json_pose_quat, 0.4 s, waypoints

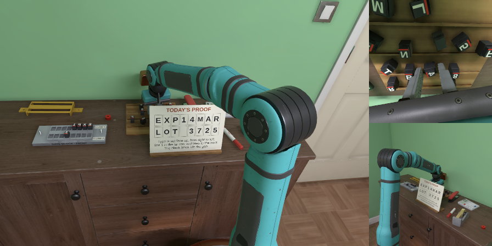R 665 319 33, 24 10 -97, -38 93 0, 31. Camera -249 284 745, 76 -9 -64, -4 -99 9
{"arm": {"position": [0.665, 0.319, 0.033], "rotation": [0.128, -0.190, 0.973, 0.026], "gripper": 0.031}}

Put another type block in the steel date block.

{"arm": {"position": [0.665, 0.319, 0.032], "gripper": 0.000}}
